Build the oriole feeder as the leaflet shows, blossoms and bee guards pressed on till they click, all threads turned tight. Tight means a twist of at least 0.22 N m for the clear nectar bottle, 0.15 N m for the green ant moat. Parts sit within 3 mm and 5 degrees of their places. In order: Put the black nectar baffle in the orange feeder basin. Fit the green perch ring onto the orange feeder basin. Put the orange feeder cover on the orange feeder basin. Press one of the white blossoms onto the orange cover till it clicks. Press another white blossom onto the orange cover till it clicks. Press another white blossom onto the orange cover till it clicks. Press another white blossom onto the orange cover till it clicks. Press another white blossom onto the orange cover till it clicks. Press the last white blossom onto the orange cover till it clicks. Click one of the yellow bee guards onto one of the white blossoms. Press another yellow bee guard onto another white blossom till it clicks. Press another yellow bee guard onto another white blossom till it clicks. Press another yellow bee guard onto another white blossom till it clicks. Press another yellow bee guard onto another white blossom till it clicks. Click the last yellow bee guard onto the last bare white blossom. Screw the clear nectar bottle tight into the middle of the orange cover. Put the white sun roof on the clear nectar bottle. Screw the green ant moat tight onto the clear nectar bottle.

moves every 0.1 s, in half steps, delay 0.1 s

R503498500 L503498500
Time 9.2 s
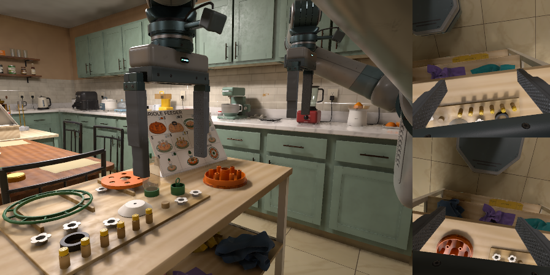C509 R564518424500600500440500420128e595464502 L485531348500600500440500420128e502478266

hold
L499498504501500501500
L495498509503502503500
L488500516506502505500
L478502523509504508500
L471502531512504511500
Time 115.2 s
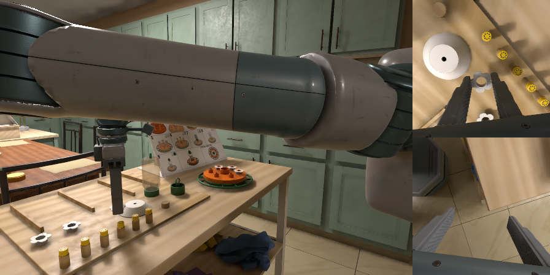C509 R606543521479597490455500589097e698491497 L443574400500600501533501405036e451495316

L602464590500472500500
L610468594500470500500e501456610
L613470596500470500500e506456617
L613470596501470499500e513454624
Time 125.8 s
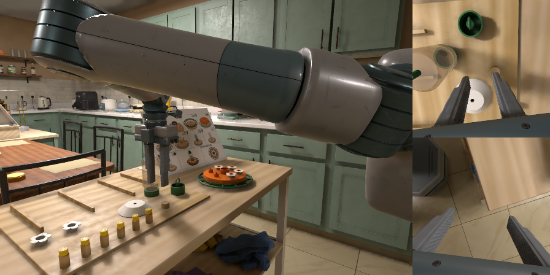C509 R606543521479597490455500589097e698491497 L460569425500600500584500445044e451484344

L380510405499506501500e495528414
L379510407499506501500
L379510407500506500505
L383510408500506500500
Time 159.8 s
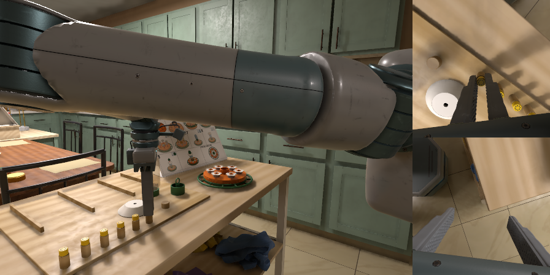C509 R606543521479597490455500589097e698492497 L461578400500600500513500401015e450494317

L501472499
L503462500
L506448505
L512440514e502468518
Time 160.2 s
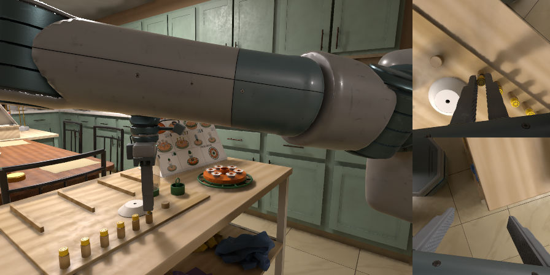C509 R606543521479597490455500589097e698492497 L462574400500600500513500401015e451493317

L522436529e501460537
L534440548
L549448570
L563458588
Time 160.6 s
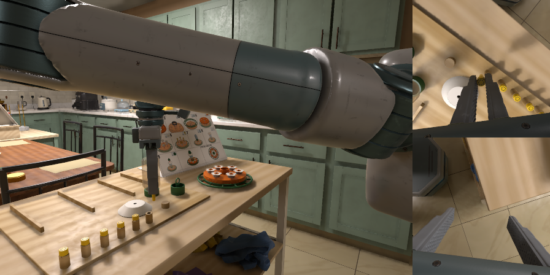C509 R606543521479597490455500589097e698491497 L465564406500600500513500401015e451488321

L573466603
L581474613e514452635
L584478619
L585482620
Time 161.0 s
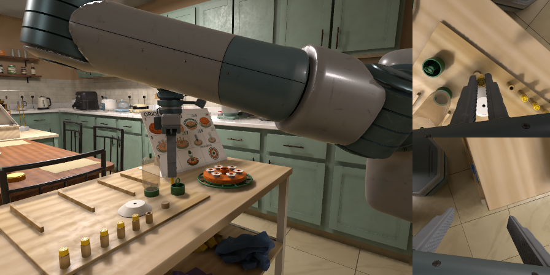C509 R606543521479597490455500589097e698491497 L476559422500600499513499401015e452480339

L585488620
L585492620e541478641
L584496619e548482640
L585496620e555486638
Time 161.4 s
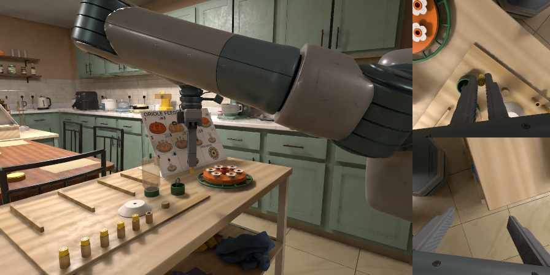C509 R606543521479597490455500589097e698491497 L490558442500600499513499401015e457475362

L585500620e560494635
L585504620
L584508619
L584512619
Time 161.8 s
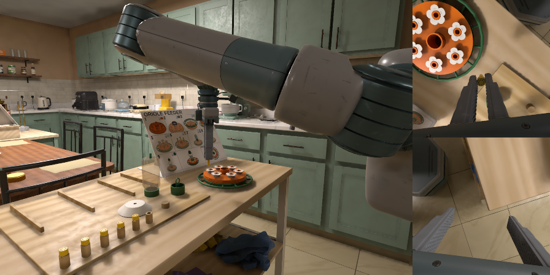C509 R606543521479597490455500589097e698491497 L503558461500600499513499401015e466473383

L582516617
L581520616
L575524608e586530607
L569528596e584530594
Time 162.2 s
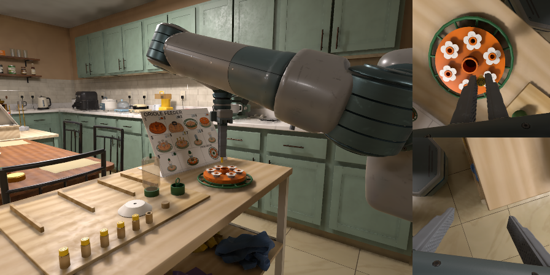C509 R606543521479597490455500589097e698491497 L517561480500600499513499401015e479476403

L555528579
L543524559
L525518537
L514514521
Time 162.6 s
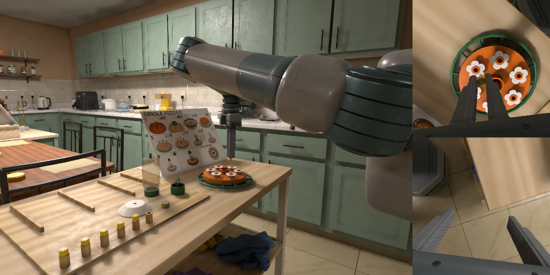C509 R606543521479597490455500589097e698491497 L526565493500600499513499401015e491480416

hold
L501504501
hold
hold
